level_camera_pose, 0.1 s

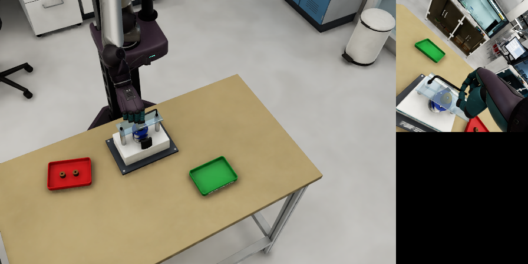R -154 1075 837, 0 99 -12, 52 -10 -85, 0, tips 18 38 105, 19 52 107, 7 45 63, -10 43 56, -22 42 51. Base. Camera 1255, 4 80 60, 100 -5 0
R462769459500599488552490415000t500500500i500500500m500500500r500500500l500500500 B500500500

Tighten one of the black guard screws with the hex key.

R459769463497599488533490406000t502510495i503490494
